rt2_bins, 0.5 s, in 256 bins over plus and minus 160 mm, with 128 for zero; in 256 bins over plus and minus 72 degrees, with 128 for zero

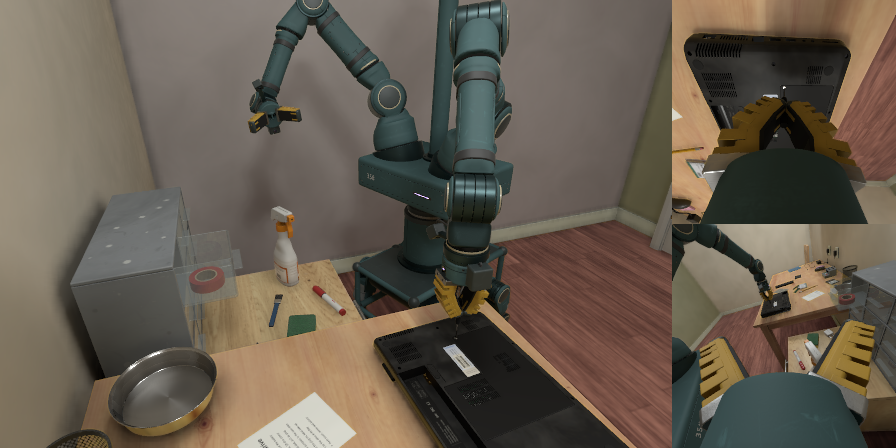R 460 -194 1017, 32 94 -7, 93 -33 -14, 87. L 530 488 830, 0 0 -100, -90 44 0, 0. Camera 1029 819 1275, -54 -72 -45, -79 61 -4

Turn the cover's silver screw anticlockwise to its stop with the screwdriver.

0 128 128 128 128 128 128 1 128 128 128 128 128 231 255
